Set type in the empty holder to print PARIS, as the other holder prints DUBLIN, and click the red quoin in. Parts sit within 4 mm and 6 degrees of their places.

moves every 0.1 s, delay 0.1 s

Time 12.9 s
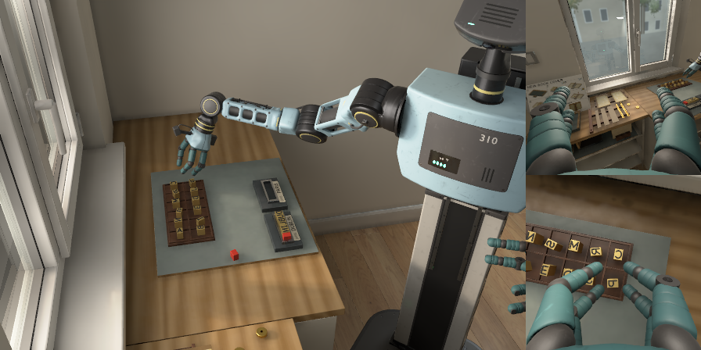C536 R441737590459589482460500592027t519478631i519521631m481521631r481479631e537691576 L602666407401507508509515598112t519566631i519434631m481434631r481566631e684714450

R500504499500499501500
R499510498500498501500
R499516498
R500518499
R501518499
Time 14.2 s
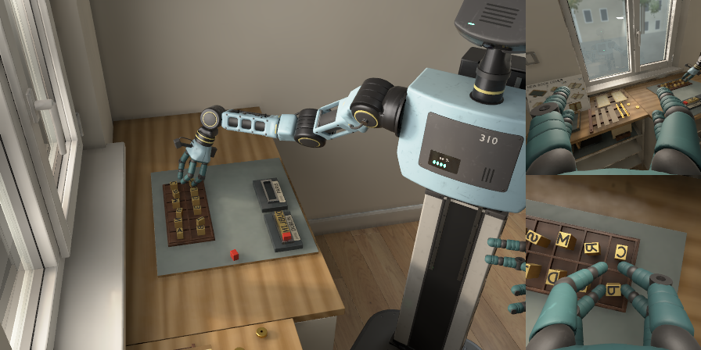C536 R441748590459589482459500591010t519486631i519512631m481518632r481482631e535693574 L602666407401507508509515598112t519566631i519434631m481434631r481566631e684714450

Rt500504500i500495500r500501500
Rt500504500i500495500r500500501
Rt500504500i500495500r500500501
Rt500504500i500497500r500500499
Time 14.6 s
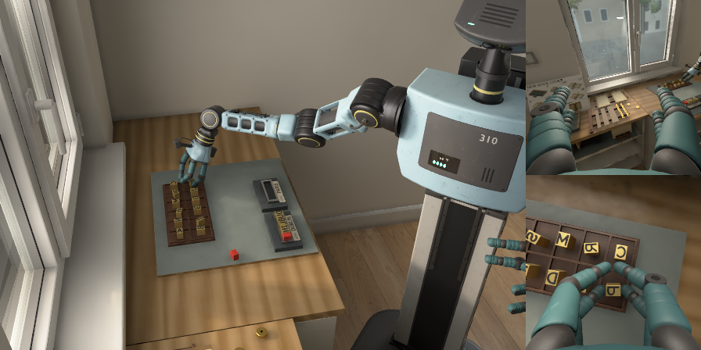C536 R441748590459589482459500591000t519491631i519506631m481518631r481481632e535693574 L602666407401507508509515598112t519566631i519434631m481434631r481566631e684714450

Rt500501500i500498499r500503499
Rt500503498i500493496m500493497r500508497
Rt500502498i500494497m500494498r500507498
hold
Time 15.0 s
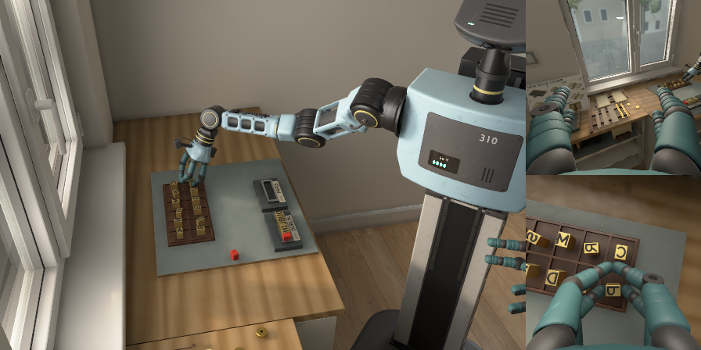C536 R441748590459589482459500591000t519492631i519505631m481517631r481482631e535693574 L602666407401507508509515598112t519566631i519434631m481434631r481566631e684714450

Rt500502499
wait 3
R501493500
R501487500
R502479500500501500500
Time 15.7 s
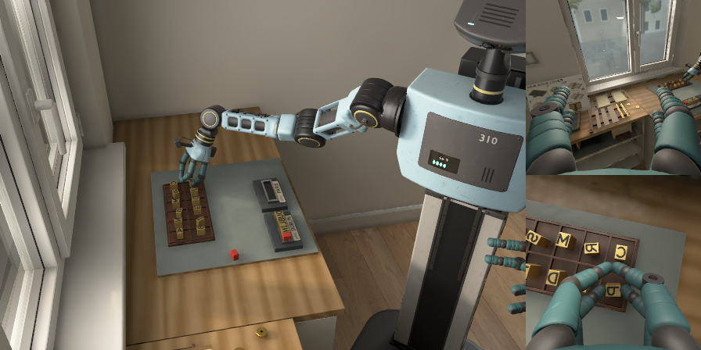C536 R441746590459589482459500591000t519492630i519505631m481517631r481482631e536693574 L602666407401507508509515598112t519566631i519434631m481434631r481566631e684714450

R505474500499503499500i500496498
R513472500499510497500e514499510
R522475501499518495500
R533484501499529493500t500502499
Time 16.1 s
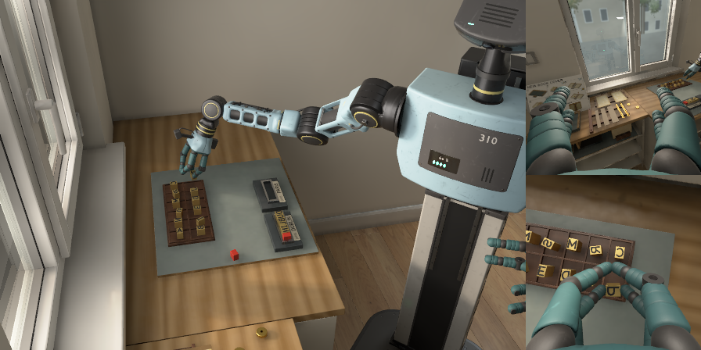C536 R444738590460590485468501595000t519492630i519505631m481517631r481482631e540693577 L601666407401507508509515598112t519566631i519434631m481434631r481566631e684714450

R542492501498537492500
R549497501498542493500
R552499502499544494500
R554500502500545496500
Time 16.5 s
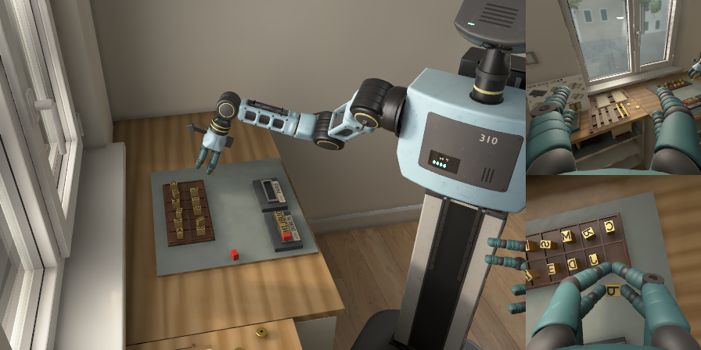C536 R459736591463593501513504599000t519492630i519505631m481517631r481482631e553699576 L602666407401507508509515598112t519566631i519434631m481434631r481566631e684714450

R555500501500546497500
R556500501501546500500e540519480
R557500500502546502500e540518477
R557500499503546504500e541517472
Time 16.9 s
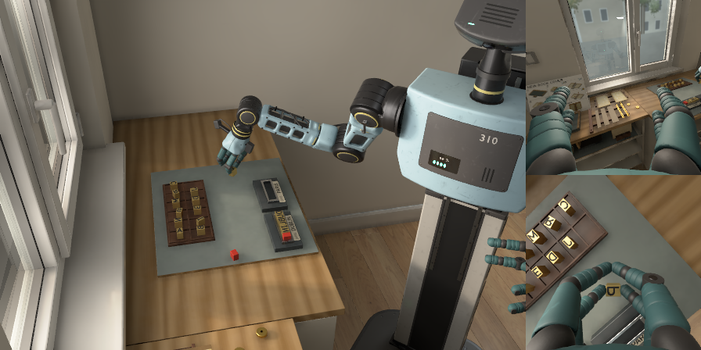C536 R480736592470593523567503574000t519492630i519505631m481517631r481482631e567706570 L602666407401507508509515598112t519566631i519434631m481434631r481566631e684714450

R557501498503545506500e540517467
R555502498504543508500i500497499e539514463
R551504498504539508500t500501500e537511463
R540507497504530507500
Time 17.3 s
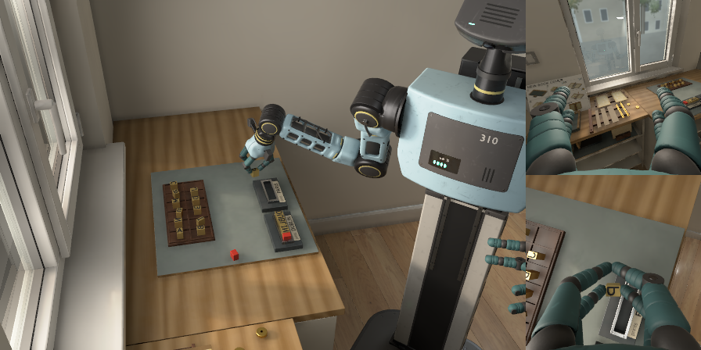C536 R497736592476589538592508539000t519492630i519505631m481517631r481482631e581711558 L602666407401507508509515598112t519566631i519434631m481434631r481566631e684714450

R528509498503521505500i500497498
R515511498t500502499
R507511500500505501500i500497498
R502510500
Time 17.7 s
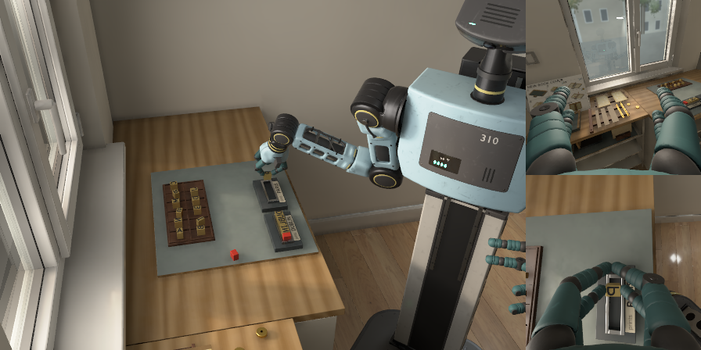C536 R504739591479587544597512521000t519492630i519505630m481517631r481482631e587712551 L602666407401507508509515598112t519566631i519434631m481434631r481566631e684714450

R501508500
hold
R500502500
hold
